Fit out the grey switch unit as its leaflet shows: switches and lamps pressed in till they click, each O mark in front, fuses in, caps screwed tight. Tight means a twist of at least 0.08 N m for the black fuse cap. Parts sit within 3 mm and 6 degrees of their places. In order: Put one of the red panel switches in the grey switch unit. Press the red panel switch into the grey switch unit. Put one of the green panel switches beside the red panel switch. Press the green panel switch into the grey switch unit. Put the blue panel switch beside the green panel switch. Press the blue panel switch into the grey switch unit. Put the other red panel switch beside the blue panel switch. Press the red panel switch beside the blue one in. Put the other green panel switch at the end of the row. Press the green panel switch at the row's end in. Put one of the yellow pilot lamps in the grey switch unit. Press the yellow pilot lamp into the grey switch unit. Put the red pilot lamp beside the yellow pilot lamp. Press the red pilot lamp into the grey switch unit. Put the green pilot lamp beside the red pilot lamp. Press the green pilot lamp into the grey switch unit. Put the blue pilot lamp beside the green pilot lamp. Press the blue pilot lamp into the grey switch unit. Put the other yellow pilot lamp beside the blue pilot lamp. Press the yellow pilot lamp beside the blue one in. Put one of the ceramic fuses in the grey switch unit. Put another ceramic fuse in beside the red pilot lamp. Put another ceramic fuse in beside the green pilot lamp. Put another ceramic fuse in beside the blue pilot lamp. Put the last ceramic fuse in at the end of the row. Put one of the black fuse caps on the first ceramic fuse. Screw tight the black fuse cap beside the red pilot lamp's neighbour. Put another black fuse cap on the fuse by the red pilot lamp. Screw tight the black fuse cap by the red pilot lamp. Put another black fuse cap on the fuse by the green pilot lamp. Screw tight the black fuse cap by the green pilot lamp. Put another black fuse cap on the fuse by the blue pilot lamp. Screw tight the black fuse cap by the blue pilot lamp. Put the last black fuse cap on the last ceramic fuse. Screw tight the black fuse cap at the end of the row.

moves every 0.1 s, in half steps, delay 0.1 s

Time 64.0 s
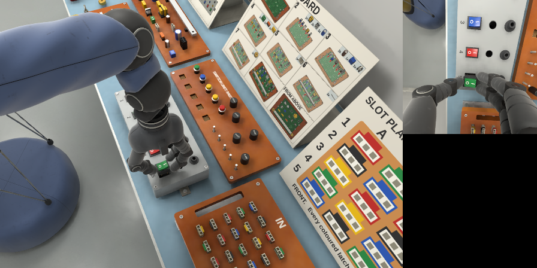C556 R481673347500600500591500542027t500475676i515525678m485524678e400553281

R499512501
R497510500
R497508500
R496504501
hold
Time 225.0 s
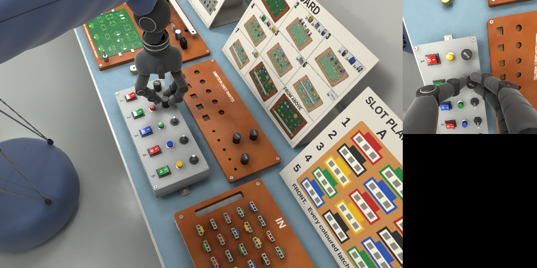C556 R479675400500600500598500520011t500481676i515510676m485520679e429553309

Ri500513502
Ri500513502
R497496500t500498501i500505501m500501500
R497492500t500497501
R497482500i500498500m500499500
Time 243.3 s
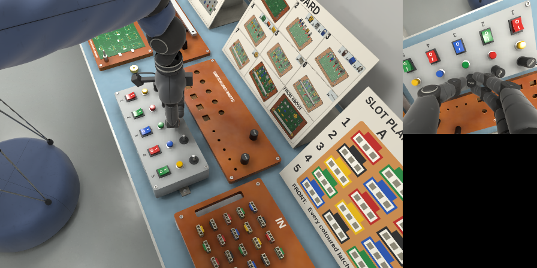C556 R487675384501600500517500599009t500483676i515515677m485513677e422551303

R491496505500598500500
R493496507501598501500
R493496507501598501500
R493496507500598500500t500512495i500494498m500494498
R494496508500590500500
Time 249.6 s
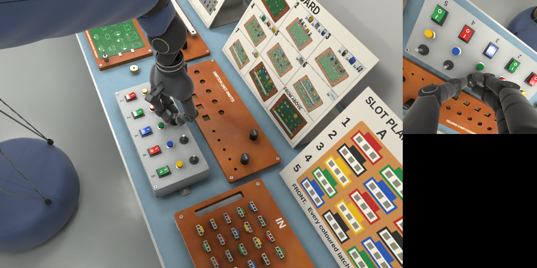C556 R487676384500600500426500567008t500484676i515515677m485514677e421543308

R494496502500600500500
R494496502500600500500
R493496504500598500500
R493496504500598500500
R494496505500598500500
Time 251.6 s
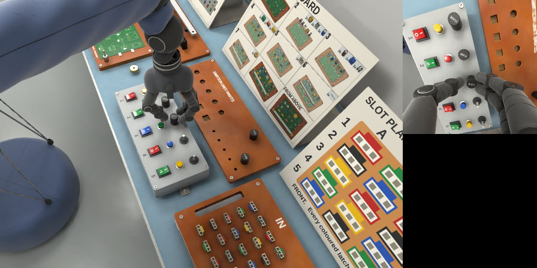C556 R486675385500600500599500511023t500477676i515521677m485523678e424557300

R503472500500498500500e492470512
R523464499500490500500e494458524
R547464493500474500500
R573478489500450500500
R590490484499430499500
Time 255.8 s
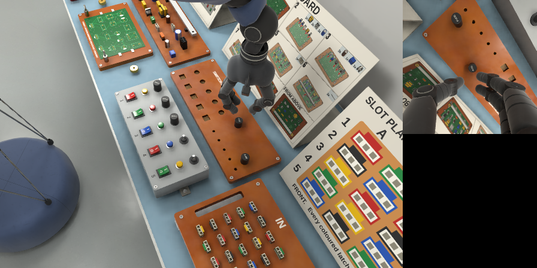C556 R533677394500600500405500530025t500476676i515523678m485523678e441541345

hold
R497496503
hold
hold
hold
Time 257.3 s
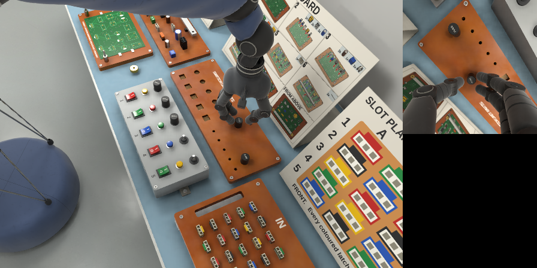C556 R531682388500600500405500530025t500476676i515523678m485523678e441543339

R497508500
R497504500
hold
hold
Rt500503500i500497500m500497500
R496496501t500504500i500496500m500496500
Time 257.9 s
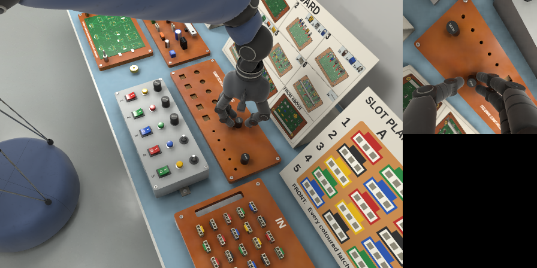C556 R531684388500600500405500530025t500476676i515523678m485523678e441545339

Rt500504500
Rt500504500i500496500m500496500
Rt500504500i500496500m500496500
Rt500504500i500496500m500496500
Rt500499500i500496500m500496500
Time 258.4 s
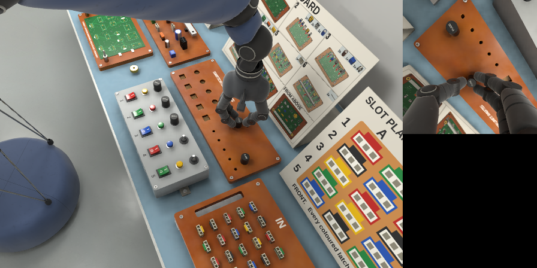C556 R531684388500600500405500530014t500482676i515518678m485518678e441545339

Rt500501500i500499500m500499500
Rt500505498i500498499m500498499
Rt500509497i500497498m500497498
Ri500496498m500496498
Ri500494498m500494498
hold
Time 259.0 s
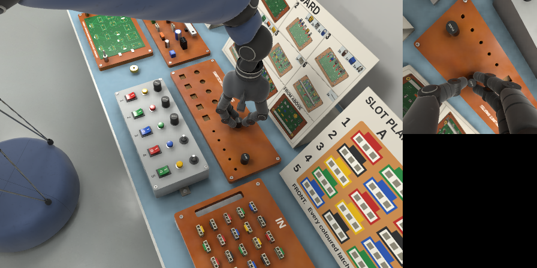C556 R531684388500600500405500530011t500484676i515517678m485517678e441545339

hold
R497482500
R497466500500498500500
R494444500500484500500
R490428498500468500500
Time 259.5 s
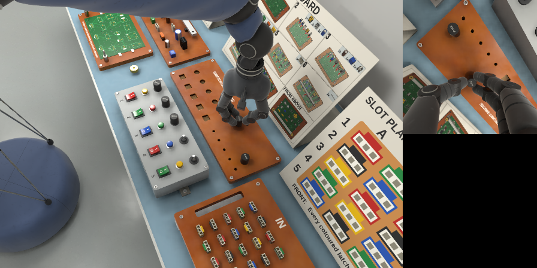C556 R531681388500600500404500529010t500484676i515516677m485517678e440543339

R480426496500440500500
R472438490499416499500
R463456485499406499500
R456468480500404500500e466458504
R449480478499404501500e466462498
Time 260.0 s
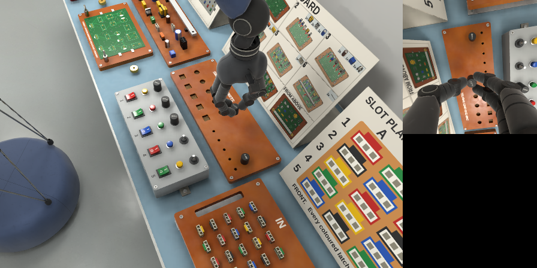C556 R525666385501600500404501471010t500484676i515516677m485517678e431529341

R446486475500404500500e466462501
R445492477500404500500e466462506
R445494477500404500500e468466509
R443496478499404501500
R445498477499404501500
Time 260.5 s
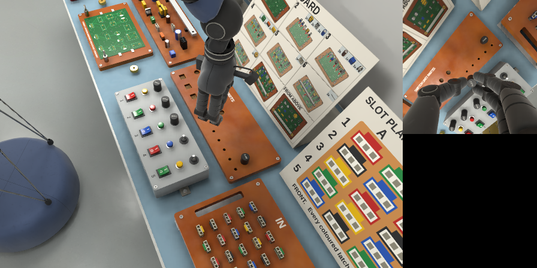C556 R512663379501600500463500407010t500484676i515516677m485517678e419516341

R445498477500404500500
R445498477500406500500e472478495
R443502475500414500500e477500456
R448508477501428501500e486522427
R461516483501456501500e500530436
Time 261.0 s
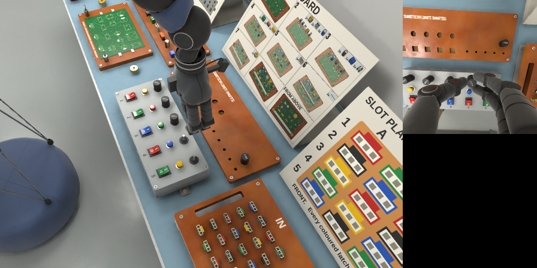C556 R497664373501600500546499411010t500484676i515516677m485517678e409509340

R478518493499482501500e511530461
R492514499e517528474
R497508503e517526477
R497504503e514524477
R496502501e513524478
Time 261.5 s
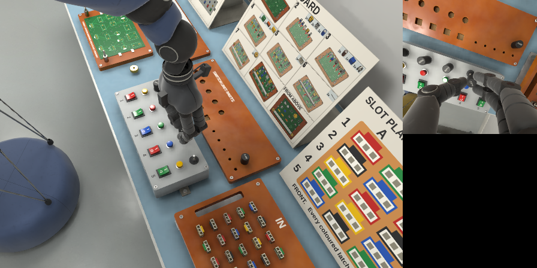C556 R493668370500600500563500422010t500484676i515516677m485517678e410516327

hold
hold
hold
hold
R497498500
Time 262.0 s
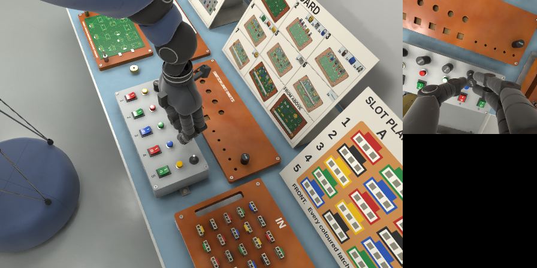C556 R492669370500600500563500422010t500484676i515516677m485517678e410517325

hold
hold
hold
R500500503e509516489
R501504504e514526480
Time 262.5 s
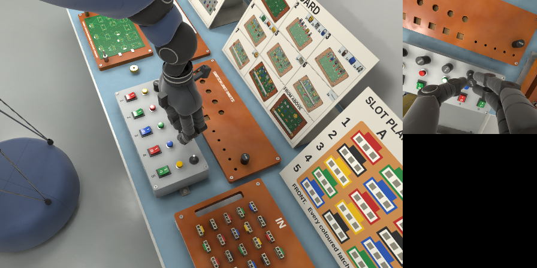C556 R492669370500600500563500422010t500484676i515516677m485517678e410517325

R500512503e517530477
R499516501e518530478
R496518501e518526484
R496518501e516518494
R497514503e514514498
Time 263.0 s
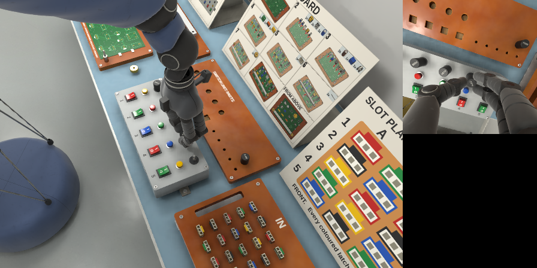C556 R493673371500600500563500422010t500484676i515516677m485517678e413523321

R497508503501504499500e512514495
R499504499501532499500
R499502499500562500500
R499502499500586500500
R499502501500598500500
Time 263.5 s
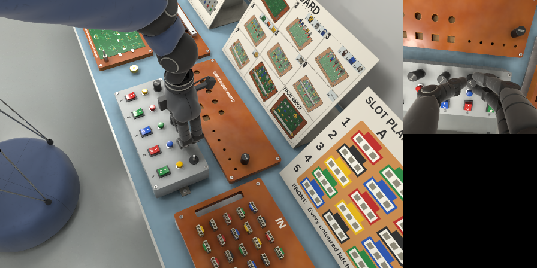C556 R493675371500600500537500407010t500483676i515515677m485515677e414526318

R497502500501602501500t500507497i500497499m500496499
R497502500500604503500
R497502500499604501500
R497502500500604500500
R497502500500604500500
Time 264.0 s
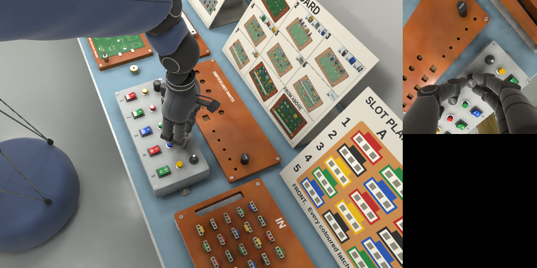C556 R494675371501600500439500421010t500483676i515515677m485515677e416536308

R496502498501598501500
R496502501499592501500e509522489
R496502501499590501500
R496502501500594500500
R494502500501598501500
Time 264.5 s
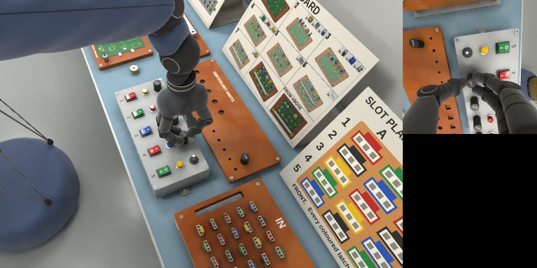C556 R494675370500600500401500486010t500483676i515515677m485515677e417541305

R494502500501600501500
R496502501499600501500
R494502502499600501500
R494502502500600500500
R494502502500600500500
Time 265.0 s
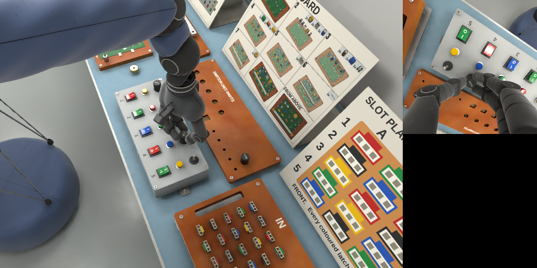C556 R494675370500600500429500570010t500483676i515514677m485515677e418549300

R494502502501600501500
R496502504501598501500
R496502504500600500500
R496502504499600501500
R496502504501598501500
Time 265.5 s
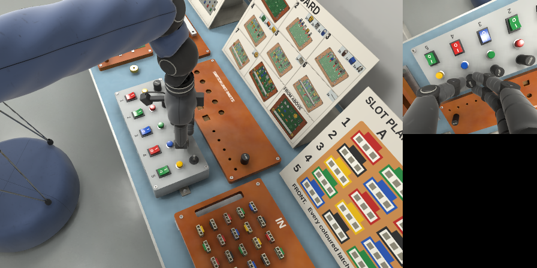C556 R493675370501600500512500599010t500482676i515514677m485514677e419556295

R496502504501600501500i500499500m500498499
R497502503500600500500
R497502503499600501500
R496502504500600500500
R498502504500594500500e501498501
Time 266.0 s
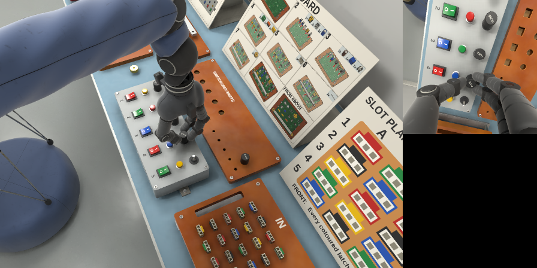C556 R493675370500600500586500551010t500482676i515514677m485515677e420561293

R497500503500584500500e498472515
R497498503500560500500t500503499i500499500m500499500
R499498501500528500500t500499500i500500499m500500501
R499498501t500498500i500501500m500501500
Rt500497500i500503500m500503500
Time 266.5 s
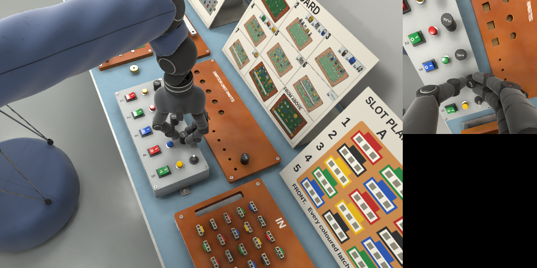C556 R493675370500600500600500501012t500482676i515515677m485516677e419558295

Rt500496500i500505501m500504500
Ri500504500
Ri500504500m500503500
R497494500500480500500t500499500i500503500
R496492501500450500500t500499501i500503501m500502501
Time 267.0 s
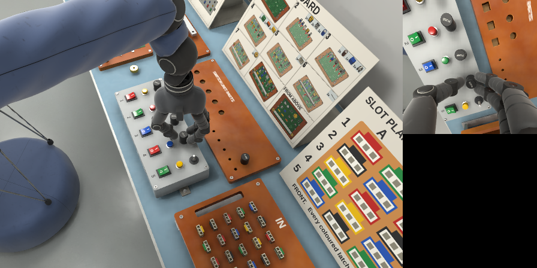C556 R493676370500600500600500503021t500477676i515520677m485520677e419558295

R496490501501424499500t500499501m500502501
R496494498501410499500t500498501
R499496496500402500500t500499500
R500496497500400500500
R499496499499402499500
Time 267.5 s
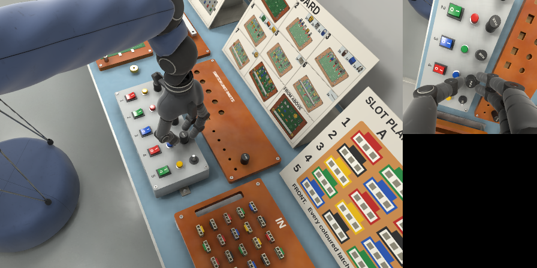C556 R493675370500600500563500577024t500476677i515522678m485522678e418552297

R500496500500402497500i500501500
R500496500501400499500
R500496500500402500500m500501500
R500496500499402499500
R501496501500400497500
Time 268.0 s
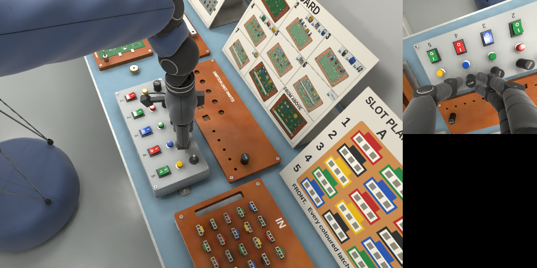C556 R493675369500600500486500599025t500476677i515523678m485523678e417546301

R500496503501400499500
R499496501500402500500e501468528
R499496501499402499500
R500496503500402497500
R498496504501400499500
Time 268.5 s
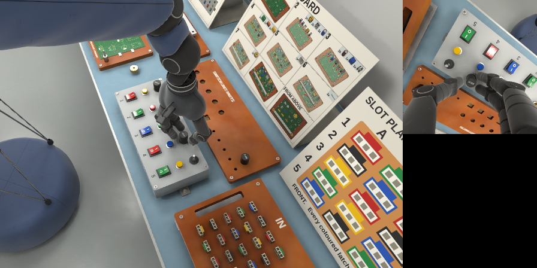C556 R494675370500600500413500549025t500476677i515523678m485523678e416537308

R497496503500400500500
R497496503500398500500
R497496503501396499500
R497494503501396499500
R497496503500398497500
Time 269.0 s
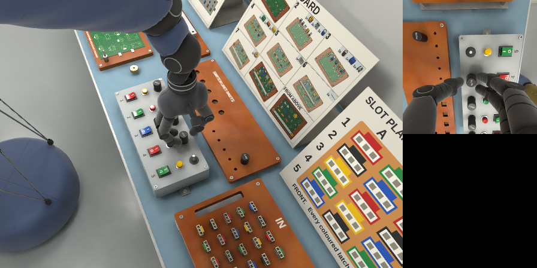C556 R494675371500600500409500458025t500476677i515523678m485523678e415529316

R497496503500398497500
R494496502501402499500t500505500i500496500m500495500e501486523
R494500502500410500500e508522479
R496502501500430500500t500505500i500496500m500495500e511538464
R496502498500464500500t500505500i500495500m500495500
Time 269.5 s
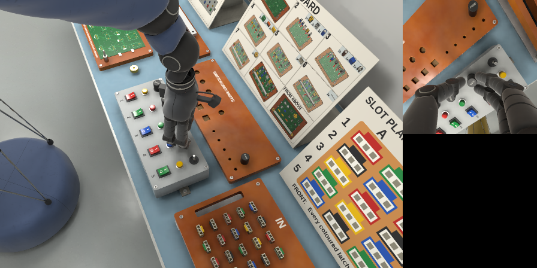C556 R493675371500600500475500403018t500480677i515520678m485519678e415524321

R499496501500502500500t500505500i500501500m500495500
R498494504500540500500t500499500m500495500
R499496501500570500500t500502499i500499500m500498499
R499498499500590500500t500506497i500494498m500494497
R501498499500600500500t500511496i500490497m500492496
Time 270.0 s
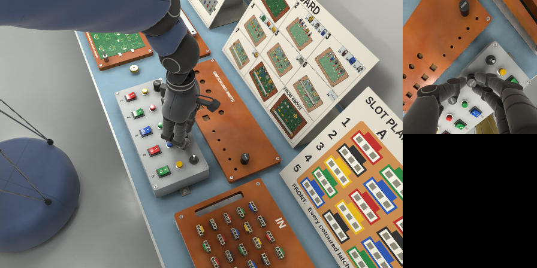C556 R494675371500600500450500413013t500482677i515519678m485516679e415529315

R500498497500604500500t500512495i500491497m500491496
R499496499499604501500
R497496497499602501500t500510496m500493498
R496498498499600501500
R496496498500598500500
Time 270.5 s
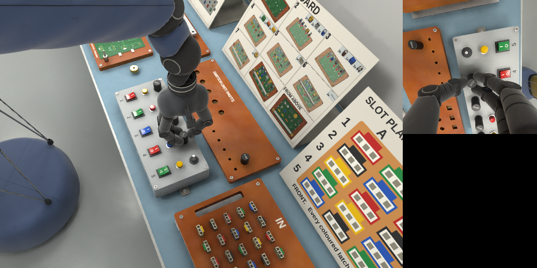C556 R494675370500600500400500490009t500484676i515516677m485514677e417539307

R496496498500594500500e506520489
R494496500500590500500
R494496500499590501500
R493498498500594503500
R493498498500598500500
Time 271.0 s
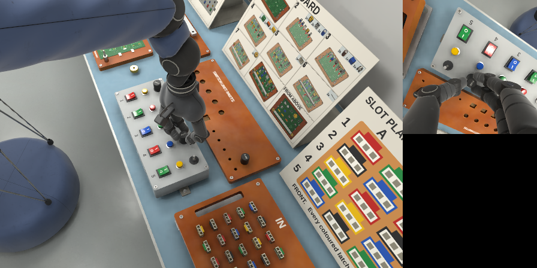C556 R494675370500600500428500569009t500484676i515516677m485513677e417545302

R493498501500600500500
R491496502500600500500
R491498502500598503500
R493498504500598503500
R493498504500598500500
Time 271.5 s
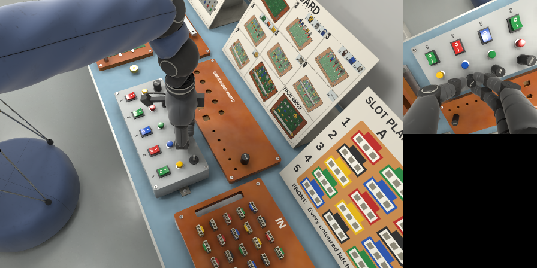C556 R493676369500600500511500599009t500484676i515516677m485513677e418552297

R493498504500600500500
R493498504501598501500
R493498507501598501500
R493498507500600500500
R495498507499592501500e505492509
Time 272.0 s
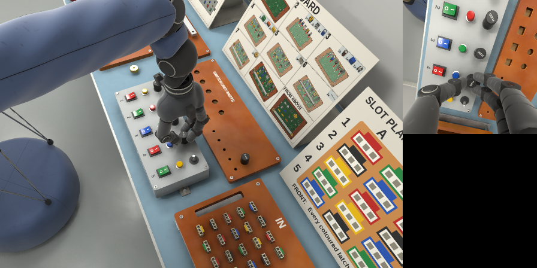C556 R493676369501600500586499551009t500484676i515516677m485513677e419559294

R495498507501584501500m500495498e503484513
R495496507500558500500t500505498i500497499m500498499
R496494504500526500500t500499500i500501500m500499500
Rt500498500i500501500m500501500
Rt500497500i500502500m500502500
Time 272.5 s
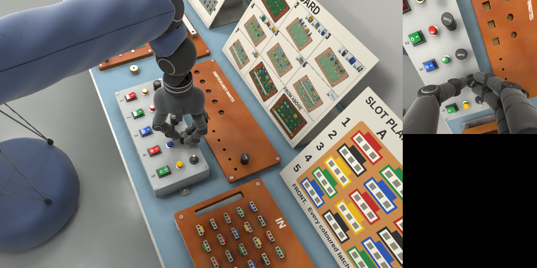C556 R492675370500600500600500501011t500483676i515517678m485515678e419557295

Rt500496500i500503500m500504500
Rt500495500i500506500m500507500
Rm500508500
Rt500497500i500503500m500507500
R499496501500480500500m500503500
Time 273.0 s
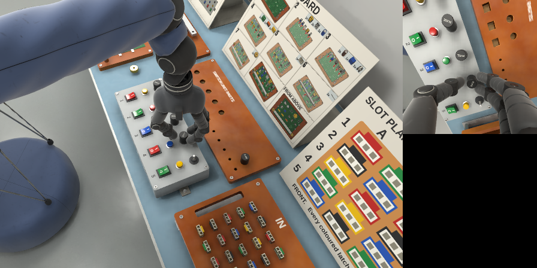C556 R492675370500600500600500501023t500477676i515523678m485523678e419557295

R499496499501450499500m500499500
R499494499501424499500
R497496497500410500500m500499500
R499496499499404499500t500498501
R499496499499404499500
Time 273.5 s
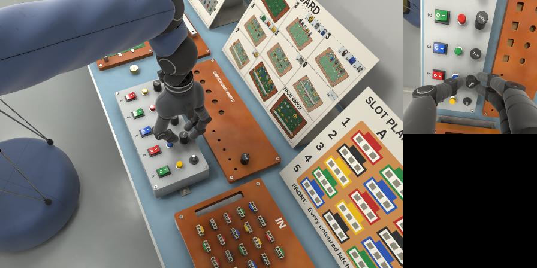C556 R493675370500600500583500556024t500477676i515523678m485523678e418554296

R499496499501404499500
R500498497500402500500
R500496500500402500500
R500496500500402497500
R501494501500402497500
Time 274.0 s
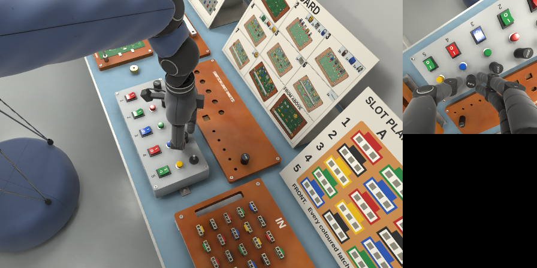C556 R493675370500600500507500600026t500475677i515523678m485523678e417546301

R500496500500400500500
R500496503500398500500
R500496503501398499500
R500494503500398497500
R499496501500400497500
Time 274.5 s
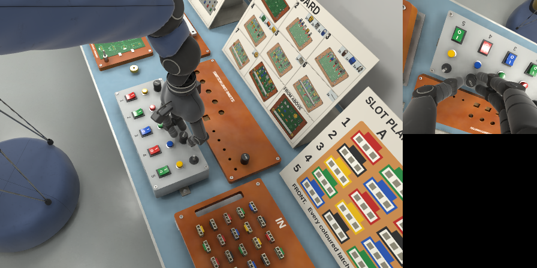C556 R494675370500600500424500565026t500475677i515523678m485523678e416539306

R497496503500398500500
R497496503500400500500e501470534
R498496504500400497500
R498496504501398499500
R497496503501400499500
